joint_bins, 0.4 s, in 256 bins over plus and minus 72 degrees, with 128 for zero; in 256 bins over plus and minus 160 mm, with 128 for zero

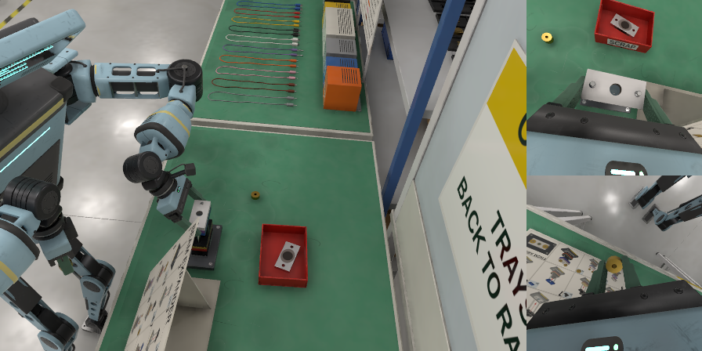R joints 117 43 -79 135 -78 98 -141, 329 -154 226, 0 0 -100, -81 59 0, 27. L joints 111 32 -100 121 -133 91 -74, 505 131 136, 59 14 -79, 24 -97 1, 92. Torso joints 445. Base. Camera 878 -524 1041, -21 68 -71, 94 33 4

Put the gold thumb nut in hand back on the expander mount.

128 128 128 128 128 128 128 49 127 127 128 127 127 127 128 185 128 128 128 128
